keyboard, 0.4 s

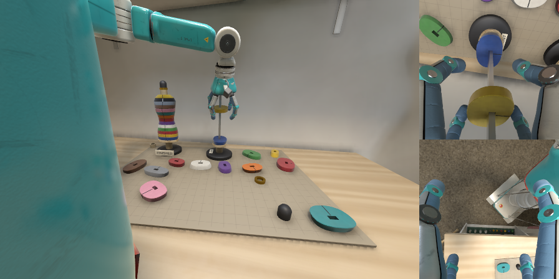R 319 -177 -143, -12 94 -33, -63 19 75, 126, tips 0 -73 123, 72 0 123, 0 72 123, -72 0 123. L 44 66 527, -1 93 37, -68 26 -69, 78, tips 0 45 123, 45 0 123, 0 -46 123, -46 0 123. Base. Head 56 18. Camera 261, 0 31 95, 100 0 0

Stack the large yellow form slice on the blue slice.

L> f73 s1 k2 x15
